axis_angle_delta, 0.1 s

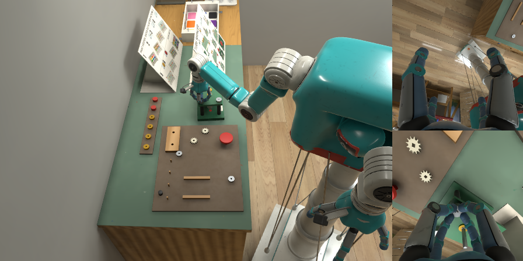R -113 -660 124, -1 -1 -100, -94 -33 1, 13, tips 0 -10 120, 11 0 121, 0 16 122, -18 0 123. L 420 -7 506, 0 0 -100, 0 -100 0, 126, tips 0 73 123, 73 0 123, 0 -73 123, -73 0 123. Base. Camera 782 -120 1165, -53 -35 -77, -48 87 -6

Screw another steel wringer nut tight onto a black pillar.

right position: -0.2 0.3 -0.3; rotation: 0.00 0.00 -1.00 24.8; gripper: 0.0; thumb: -0.1 1.3 -0.8; index: -2.1 0.1 -1.4; middle: -0.2 -2.6 -1.7; ring: 2.9 0.0 -1.8
left position: -0.2 0.1 0.1; rotation: -0.36 -0.93 0.04 0.1
base: 0.0 0.0 0.0
